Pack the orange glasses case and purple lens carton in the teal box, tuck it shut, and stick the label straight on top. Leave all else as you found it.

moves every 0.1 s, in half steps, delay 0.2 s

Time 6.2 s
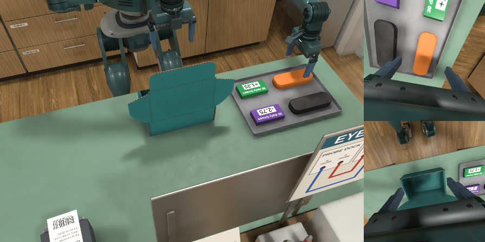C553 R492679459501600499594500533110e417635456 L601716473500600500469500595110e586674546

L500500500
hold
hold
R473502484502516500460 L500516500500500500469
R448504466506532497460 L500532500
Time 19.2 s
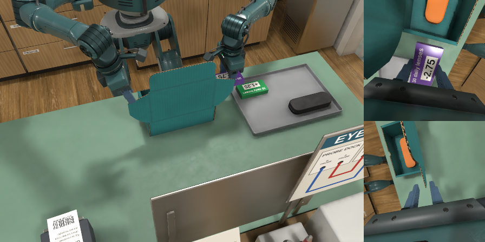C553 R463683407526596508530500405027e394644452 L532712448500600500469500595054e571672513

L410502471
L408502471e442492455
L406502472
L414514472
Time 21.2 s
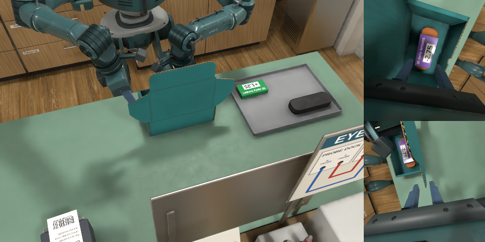C553 R463683407526596508530500405027e394644452 L498709437497600498469500595052e546671493

L575440522496500515500
L574440520494500515500e557468547
L572440518496500515500e551464550
L574442505495500517500
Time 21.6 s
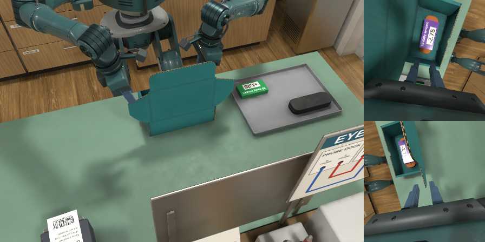C553 R463683407526596508530500405027e394644452 L514696441485599495469500595027e560668502

L573450485495500519500
L559468453493500519500
L538492424493500519500
L517506436496500513500
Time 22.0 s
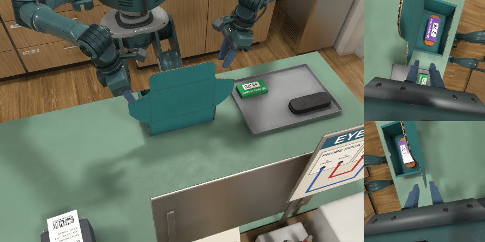C553 R463683407526596508530500405027e394644452 L531683440472595491469500595027e568662510

L505506471
hold
hold
hold
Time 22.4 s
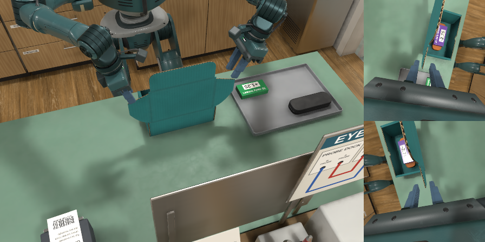C553 R463683407526596508530500405027e394644452 L534683430464593489469500595027e563662505

hold
L500500498
hold
L498500498
hold
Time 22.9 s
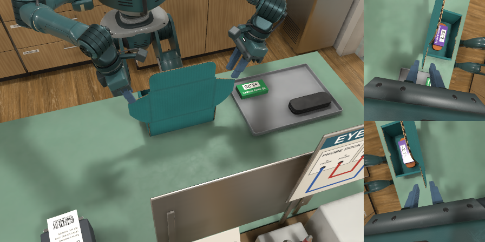C553 R463683407526596508530500405027e394644452 L534683430464593488469500595027e563662505

hold
R509516503502500500500 L496520499
R515534507 L491538495502500502500
R515538506 L489540494
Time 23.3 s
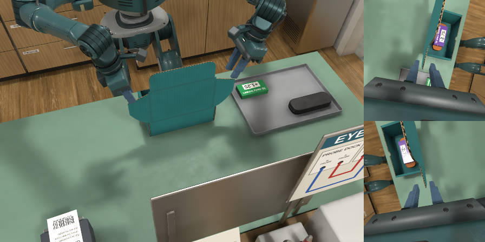C553 R464683407526596508530500405027e394644452 L534684429465593488469500595027e562662505

R509534505 L487534494
R509532505 L487534496
R509530503 L489530498500498500500e505510503
R504520501 L494518499
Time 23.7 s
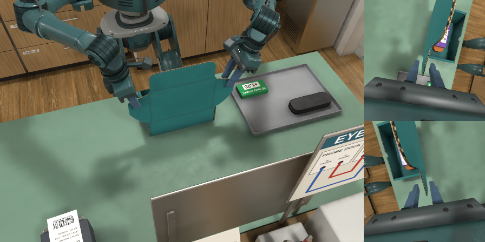C553 R467692408526596509530501405027e394648450 L531693428464593489469499595027e562667504

L498506500500500500500
hold
R500500500500500500473 L500500500500500500473
hold
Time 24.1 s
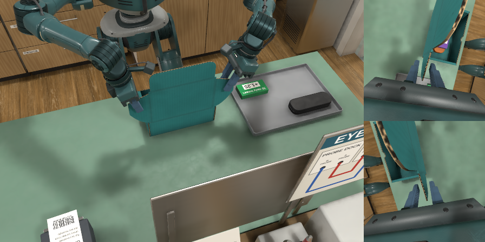C553 R467695409526596509530501405027e394649450 L530696428464593489469499595027e563668505

hold
hold
hold
hold
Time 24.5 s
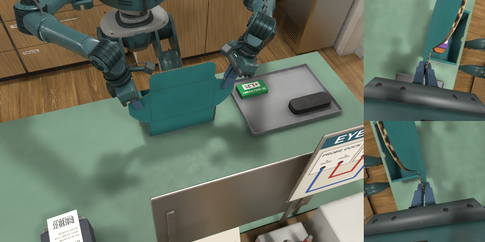C553 R467695409526596509530501405003e394649450 L530696428464593489469499595003e563668505

hold
R501500504502508502500 L498500502500490500500
R499500506502520502500 L499500504500480500500
R498500511500528502500 L497500507500472500500
R498500513500534502500 L495500507500466498500
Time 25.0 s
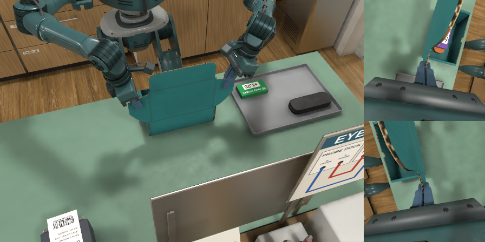C553 R467695409526596508528501404002e394649450 L530696428464593488466499594002e563668505

R500500512500536502500 L495498507500464498500
R502500510500536502500 L495498507500464500500
R502500510500538502500 L493500507500462500500
R502500512500538502500 L491498508500462498500
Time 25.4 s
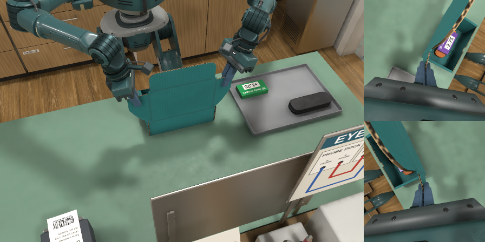C553 R467695411528596502504501400002e389647451 L529696430468593480444499583002e567669509

R502500512500538502500 L491498508500464498500e510494510
R502500512500538502500e500478510 L491500506500464500500e508490511
R504500511500538502500 L491500506500464500500
R504500511500538502500 L491498506500462500500
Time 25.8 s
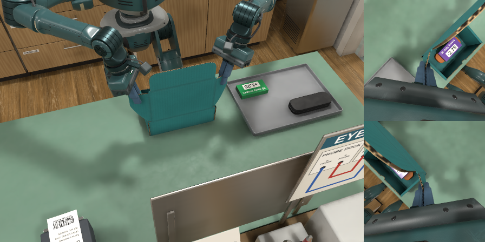C553 R467695413527596493475500403002e386644453 L528696432476593472423499563002e570669512

R506500511498536500500 L491500506498462498500
R504500513496536501500 L489500506496464499500
R504502513496536499500 L489500508494466499500
R505502515493536497500 L489502508491464497500
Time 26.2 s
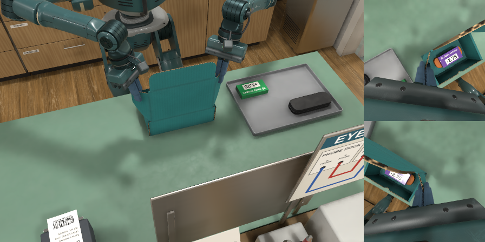C553 R468695416524596485448500415002e386640455 L526696433485593465408500539002e571668514

R505504515491536497500 L488502510489464498500
R505504517489534496500 L488504512487466498500
R505506517487534494500 L488506512484468499500
R503508520485532493500 L486506513482468499500
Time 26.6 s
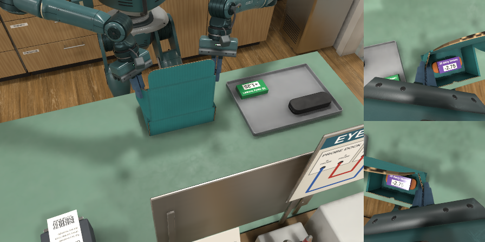C553 R469695419521594473427497432002e386636456 L523696435497590457401503512002e571668514

R503508520484530491500e508474513 L486508513480468499500
R503510520482530487500 L486510515477470498500
R503512520482528487500 L486510515475474498500
R501514520482526487500 L486514515476476500500
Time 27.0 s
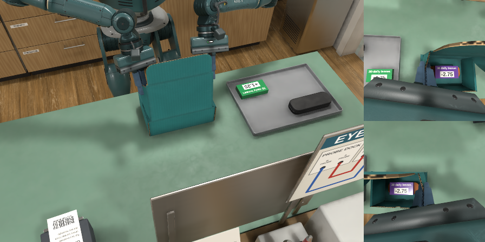C553 R470697423519588457412496453002e387630459 L520698438510583445401503486002e572669514

R499516520479524485500e510496498 L488516514473478499500e495512495
R499518520477520484500e524498498 L489518516471480497500
R499520518475514486500 L491520518471486495500
R497520519474508488500 L494520515472492493500
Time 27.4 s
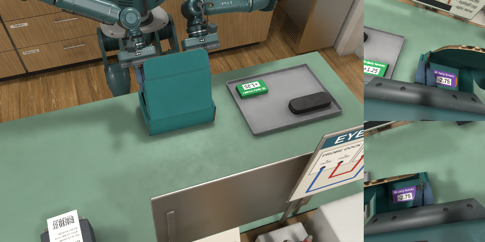C553 R470700428519576437404502473002e392628460 L517701442523569431406497466002e571674513

R496518515478504492500 L496520513476496492500
R500514510483502493500 L498514511483498493500
R499508506 L499508504491498495500
L500504500
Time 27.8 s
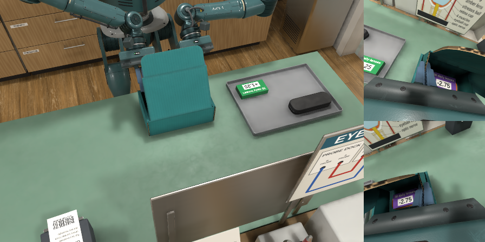C553 R470704431521561424403506478002e397630458 L516705445529552420408493462002e571679514

hold
hold
L500502500502498498522
hold
L500500500500500498500
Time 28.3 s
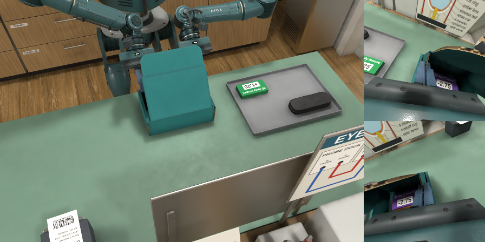C553 R470705432522559422403506478002e398630457 L515705446529550419408492462002e571679514

hold
hold
hold
L498488511
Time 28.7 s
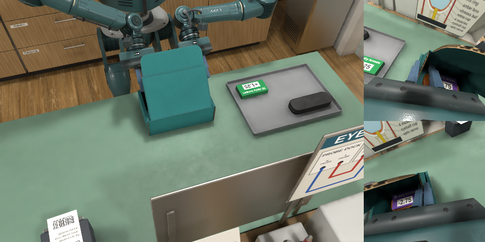C553 R470705432521559422403506478002e398630458 L515705446530550419408493462024e571679514

L489464532
L491458540503500508500
L499472531510502521500e520482523
L509486519511506531500
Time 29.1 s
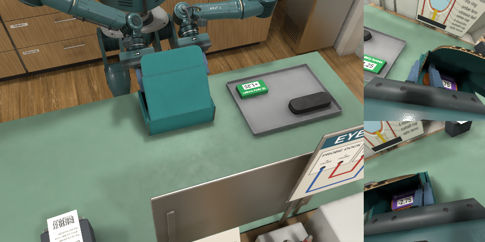C553 R470705432521559422403506478002e398630458 L514700450529550419408493463024e571677514

L514496512512506532500
L515502507514506532500
L513502506514506534500
L513502506514506534500
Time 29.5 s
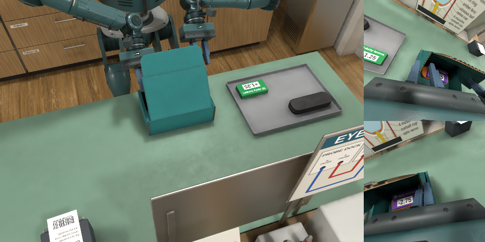C553 R470705432521559422403506478002e398630457 L516698454516561422409478464024e577676522

L514502508512506532500
L514502508512506532500
L511500506514506534500
L511500504514508534500
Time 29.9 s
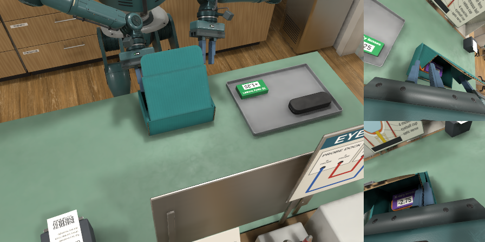C553 R470705432521559422403506478002e398630458 L518698456496570429416459464024e582677534

L509498505512508532500
L505498503514506532500
L502496502514506534500
L500496500514506534500
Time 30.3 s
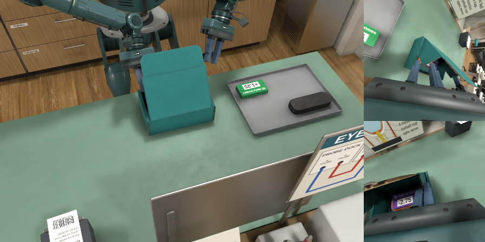C553 R470705432521559422403506478002e398630458 L521698457473573437427442463024e585678544

L498494498512506532500
L496494499512506532500e499504504
L495492497514506532500
L493494497514506534500
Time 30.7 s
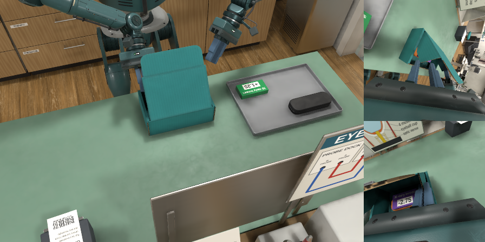C553 R470705432521559422403506478002e398630457 L521697457450568447444428459024e586680548

L493492497514506534500
L495492497514506532500
L495490497512506532500
L495490497512506534500
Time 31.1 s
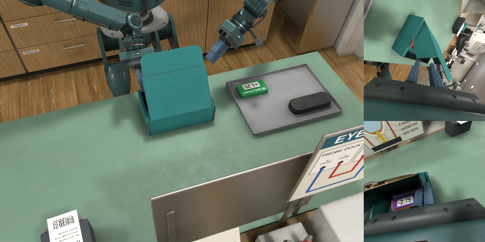C553 R470705432521559422403506478002e398630457 L520695456433560456460421453024e586682547

L497490496514506534500
L497492496514508532500
L497490496512506532500
L497490496512506534500
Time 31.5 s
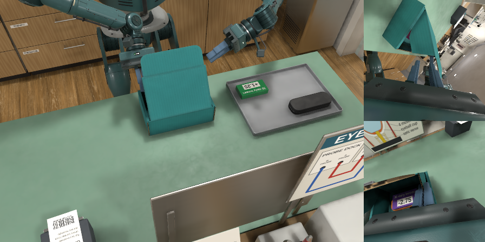C553 R470705432521559422403506478002e398630457 L519692455416542465481418446024e584688545

L497488496514506534500
L497488496514506532500
L499488496512506532500
L499490496512506532500e483534487
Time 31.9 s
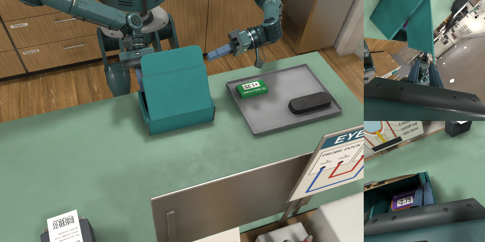C553 R470705432521559422403506478002e398630457 L519690455407525472497421439024e582692543

L501488496514506532500e475548484
L501488494514506534500e469556483
L501488494514506534500e465556484
L501492496510504525500e472542489
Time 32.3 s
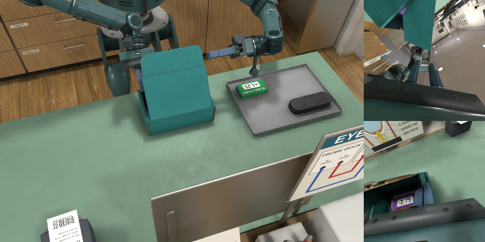C553 R470705432521559422403506478002e398630457 L519687454403503478514429431024e578700540

L500498498504502511500
L500498500
hold
L500500500
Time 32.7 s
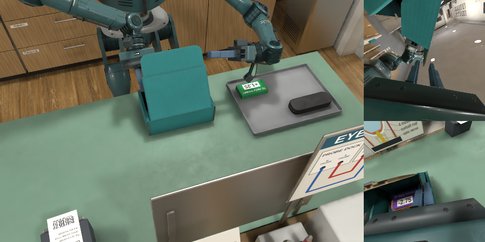C553 R470705432521559422403506478002e398630458 L519686453403486480524438426024e572709537

L491498497502500500500
L475492494504502501500e485514484
L464490492504504501500e478518479
L464492490
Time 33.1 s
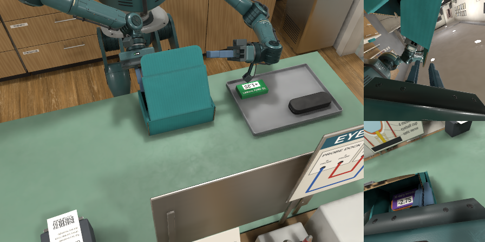C553 R470705432521559422403506478002e398630458 L516685452403486481523439425024e571710536

L464494492
L464496494
L473496495
hold
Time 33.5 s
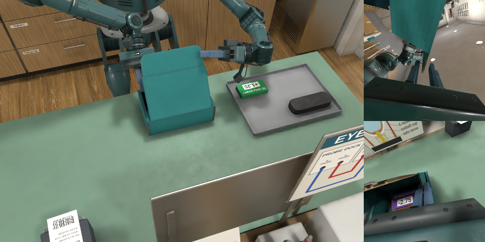C553 R470705432521559422403506478002e398630457 L509683451403486482523439424024e569711533

hold
R502500500500500498522 L502500500500500500476
L500500500
hold
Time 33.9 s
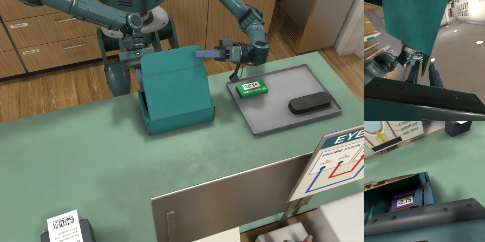C553 R470705432521559422403506478002e398630457 L507683450403486482523439424024e568712532

R500500500
hold
hold
R497494505
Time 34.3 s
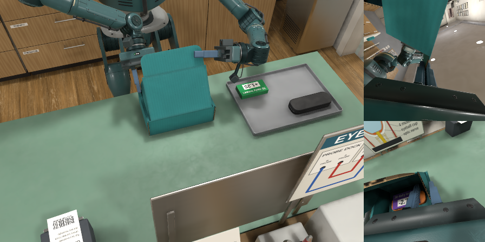C553 R470705432522559422403507478024e398631457 L507683450403486482523439424002e568712532

R486468525502498500500e481472520
R472446539506496497500
R452464516517492493500
R436496481529488489497
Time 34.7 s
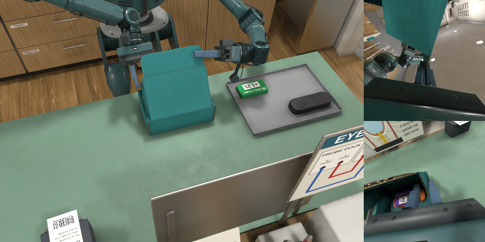C553 R466698437524560424403508476024e392626461 L507683450403486482522439424002e568712532

R445512465532486486500e358562523
R468516465530486485494e393572516
R488518466530486485500e435556511
R504518465532484484497 L500504502498500500500
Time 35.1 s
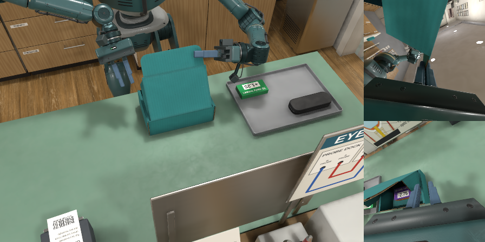C553 R456699432535571439407521471018e368633465 L506683450403486482523439424002e568712532

R520518464532484486500 L496516515487500496500
R528520465530486487500 L491530530474500492500
R530520464530486485500 L490538536470500491500
R530518464532484484500 L492542534468500491500
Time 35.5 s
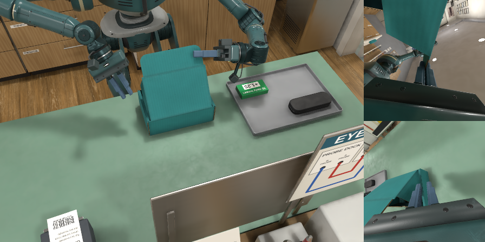C553 R458702424549579462414539468014e360642465 L506685453402487483521434428002e568713533

R533516466532484484500 L491544530468502491500
R533516466530486485500 L493546528468502491500
R531518466530486485500 L494548525468502491500
R531518466530484485500 L494548521470500491500
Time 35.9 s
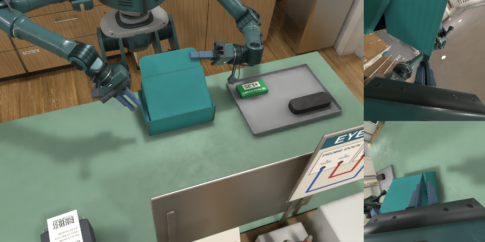C553 R466707415562578491424558471014e367653457 L503695461401491486515415450002e566719541

R535520468530484485500 L493550519468500491500
R542524471530486485500 L494548515468500489500
R553536481524488488500 L497532509468500489500
R562548493519492491500 L498516502466500490500e498502500
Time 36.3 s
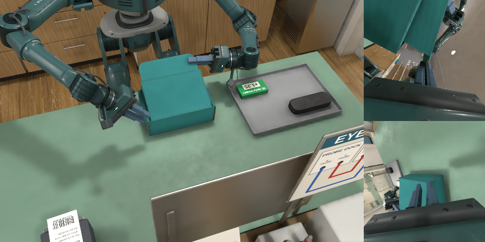C553 R473711409569571513433570477014e376662452 L502704465401494487510405469002e564722545

R561552510 L500508498466500490500
R552548521502500498500 L502506498463500488500
R527528528 L502504498463500488500
R505510528 L501504496461500488500
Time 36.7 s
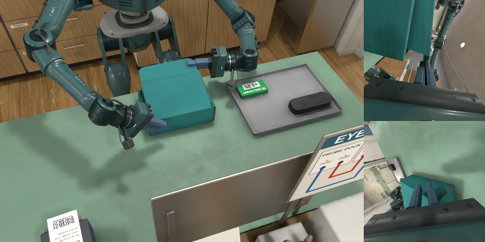C553 R486721409572564525438577482014e393672448 L502708466401499488502400494002e563724545

R496502521 L499504494461498488500
L501504492462496490500
L504500489464496490500
L506494485463496488500
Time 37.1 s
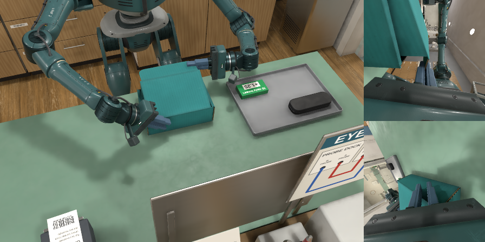C553 R487723413573564524439577482014e391674448 L502709465401504490494403522002e562725544

L507492481463496488500
L507492481463496488500
L506492479463496488500
L506492479464496490500
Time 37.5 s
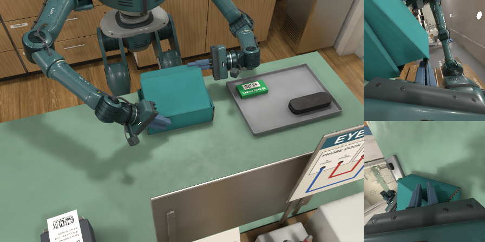C553 R487723413573564524439577482014e391674448 L503708463401509488487413548002e561725541

L507494481468496491500
L505494483472496491500
L505496483472496493500
L505496483472496493500
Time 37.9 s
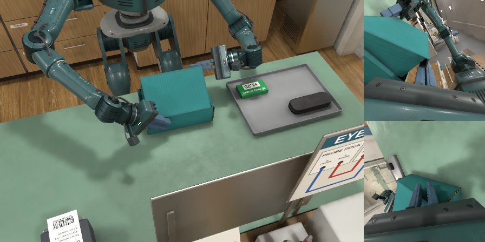C553 R487723413573564524439577482014e391674448 L504706459402512486481430568002e559724538

L507496483474496492500
L507494483474494492500
L504494485481494495500
L504494489490492500500
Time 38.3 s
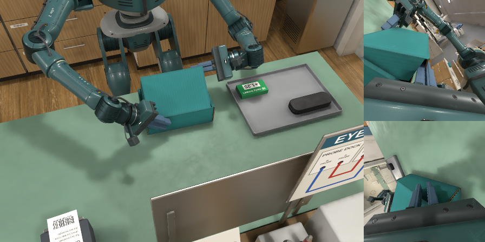C553 R487723413573564524439577482014e391674448 L505706456402515484478444580002e559724536

hold
R499500506 L503494493
L503494493496492503500
L502492498509492507500
L500490502524492508500
